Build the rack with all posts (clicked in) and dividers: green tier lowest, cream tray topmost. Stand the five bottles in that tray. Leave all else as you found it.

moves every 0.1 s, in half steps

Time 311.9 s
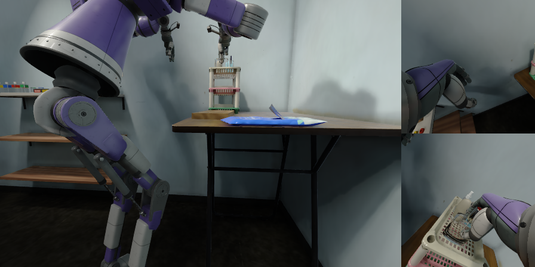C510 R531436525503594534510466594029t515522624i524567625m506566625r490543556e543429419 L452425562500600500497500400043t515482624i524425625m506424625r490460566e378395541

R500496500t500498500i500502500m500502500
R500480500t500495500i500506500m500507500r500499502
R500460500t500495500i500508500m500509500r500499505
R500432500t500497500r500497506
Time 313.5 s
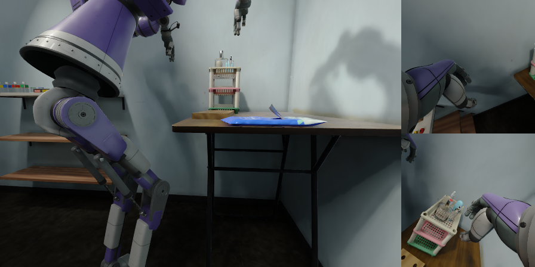C510 R546411488504594534510466593044t515517624i524576625m507576625r490540566e544413387 L452425562501600500497500400043t515482624i524425625m506424625r490460566e378396542

R503500492
hold
hold
hold
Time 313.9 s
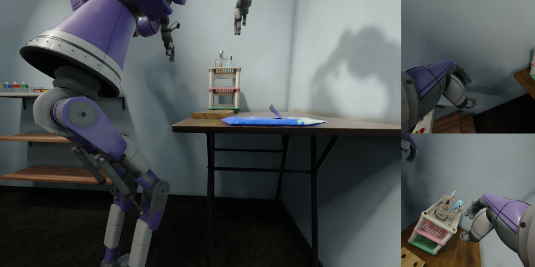C510 R546411488503594534510466593044t515517624i524576625m507576625r490540566e544413386 L452425562500600500497500400043t515482624i524425625m506424625r490460566e378396542

hold
hold
hold
hold
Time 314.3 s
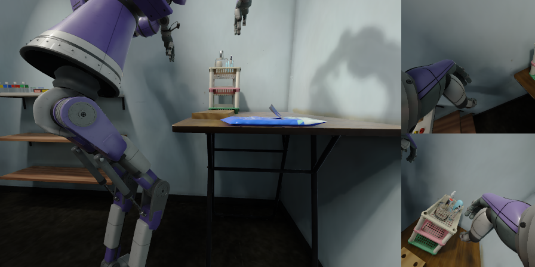C510 R546411488503594534510466593044t515517624i524576625m507576625r490540566e544413386 L452425562500600500497500400043t515482624i524425625m506424625r490460566e378396542

hold
hold
hold
hold
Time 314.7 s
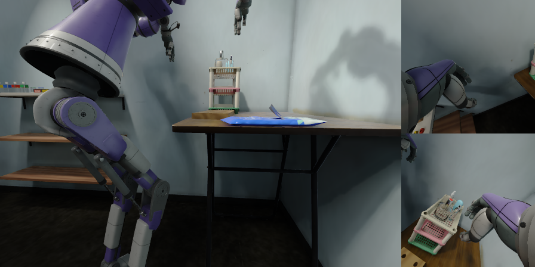C510 R546411488503594534510466593044t515517624i524576625m507576625r490540566e544413386 L452425562500600500497500400043t515482624i524425625m506424625r490460566e378396542

done
